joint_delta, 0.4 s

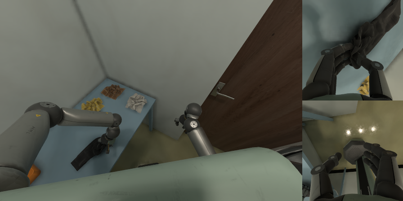R joints -12 10 -8 117 34 -105 107, 382 -271 935, 2 0 -100, -65 -76 -1, 57, tips 0 -38 145, 23 36 147, 0 36 147, -23 36 147. L joints 66 22 -125 88 -74 -33 73, 386 282 837, 4 48 -88, 9 87 48, 3, tips 0 8 142, 23 -9 145, 0 -13 147, -23 -8 145. Torso joints 941. Base. Head -9 54. Camera 126 -11 1658, 57 -9 -81, -15 -99 0

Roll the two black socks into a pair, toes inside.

R500501499501500499501501t500500500i500501500m500500500r500500500 L539654523604644533387497t500496498i500502499m500506498r500501499 B500500500
